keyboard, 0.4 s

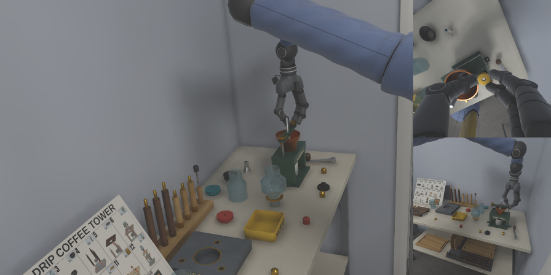R 240 631 1642, 1 100 0, 85 -1 52, 22, tips 0 -23 176, 15 24 179, -15 19 179. Base. Camera 1620, -5 37 93, 99 13 0

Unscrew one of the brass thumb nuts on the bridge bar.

> w2 e44 z2 thumb 0 1 0 middle 0 2 -1
